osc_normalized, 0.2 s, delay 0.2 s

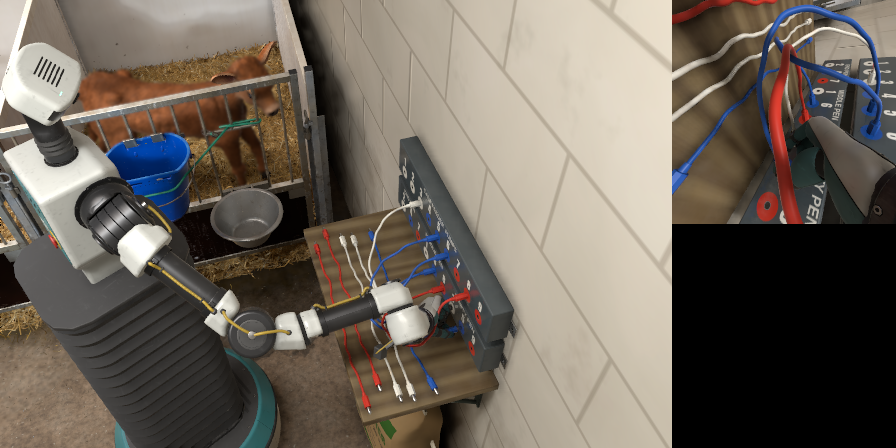R 505 -634 81, 52 -46 -72, 50 85 -17, 2, tips 15 35 125, 17 59 126, 7 45 62, -10 43 55, -22 42 50. Base. Camera -161 -1123 1350, 40 54 -74, 76 -64 -5

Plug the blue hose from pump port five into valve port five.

[0.019, -0.015, 0.005, 0.000, 0.000, 0.000, 1.00, -0.001, 0.039, -0.026, 0.008, -0.038, -0.026, 0.000, 0.000, 0.000, 0.000, 0.000, 0.000, 0.000, 0.000, 0.000, -0.002, 0.001, -0.001]
